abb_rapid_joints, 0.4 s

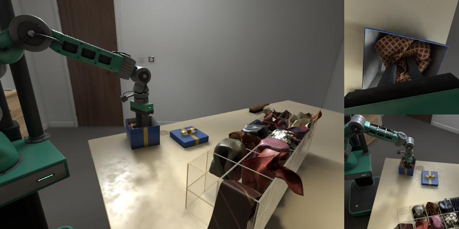R joints -76 19 25 74 0 62 -14, 192 514 948, 0 0 -100, -100 0 0, 30. Torso joints 532. Camera 829 21 1321, -63 69 -34, 73 68 1
MoveAbsJ [-75.6,19.2,25.2,74.0,-0.1,61.5,-14.3], vmax, fine, tool0;
g_MoveTo 30.1;
Set_torso [531.7];

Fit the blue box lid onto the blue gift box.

MoveAbsJ [-75.3,17.4,20.7,70.8,-0.1,71.0,-14.5], vmax, fine, tool0;
